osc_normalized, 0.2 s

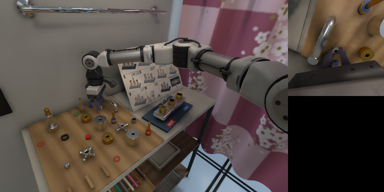R 820 200 27, -2 -1 -100, -79 61 1, 23. Base. Camera 232 351 451, 70 -49 -53, -54 -84 5

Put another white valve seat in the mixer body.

[0.000, 0.000, 0.005, 0.000, 0.000, 0.000, 1.00, 0.000, 0.000, 0.000]
